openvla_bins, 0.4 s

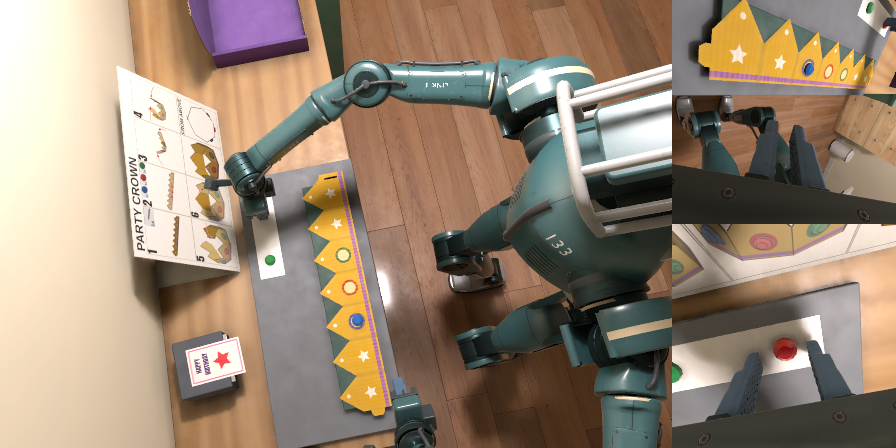R -174 -44 1431, 5 30 95, -20 -93 30, 46. L 121 313 1180, -9 -38 92, -18 -90 -39, 14. Base. Camera 1379, -5 -30 -95

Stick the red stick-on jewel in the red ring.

128 130 134 128 128 128 107 128 128 128 128 128 128 31 128 128 128
